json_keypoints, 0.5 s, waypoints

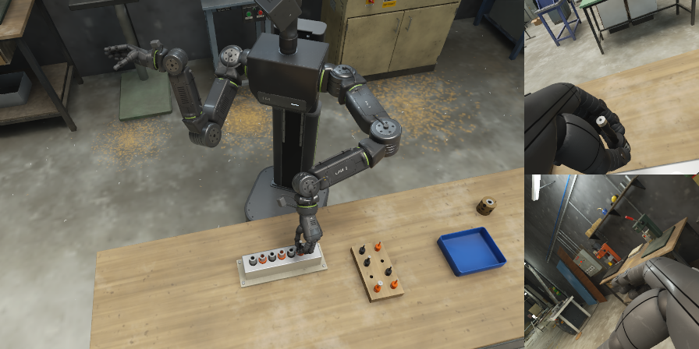R 389 -486 519, 75 -66 1, -66 -75 5, 81, tips 13 -10 103, 18 89 104, 3 90 105, -11 90 102, -24 88 86. L 663 229 169, 27 -23 -94, -67 -74 0, 12, tips 13 -27 104, 20 -51 105, 5 -52 105, -9 -36 47, -18 -35 43. Base. Camera 1183 329 1209, -57 -23 -79, -33 94 -4
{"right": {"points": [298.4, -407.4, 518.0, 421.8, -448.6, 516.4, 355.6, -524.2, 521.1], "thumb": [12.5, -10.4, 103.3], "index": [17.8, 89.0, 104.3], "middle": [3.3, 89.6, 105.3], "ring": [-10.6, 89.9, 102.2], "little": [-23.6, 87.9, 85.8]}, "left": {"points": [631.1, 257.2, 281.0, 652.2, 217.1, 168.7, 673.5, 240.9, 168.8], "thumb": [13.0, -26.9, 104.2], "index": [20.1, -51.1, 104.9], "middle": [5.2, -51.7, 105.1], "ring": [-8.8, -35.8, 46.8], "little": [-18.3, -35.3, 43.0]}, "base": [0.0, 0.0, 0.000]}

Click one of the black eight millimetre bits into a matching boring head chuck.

{"right": {"points": [298.2, -408.1, 517.7, 421.7, -449.2, 516.1, 355.5, -524.9, 520.8]}, "left": {"points": [684.4, 146.8, 279.0, 700.9, 106.0, 166.9, 717.4, 117.9, 166.8], "thumb": [14.0, -40.0, 100.1], "index": [19.0, -45.8, 103.2], "middle": [4.9, -43.8, 101.9], "ring": [-9.1, -36.1, 46.3], "little": [-18.0, -35.3, 43.1]}, "base": [-0.1, -0.1, 0.000]}
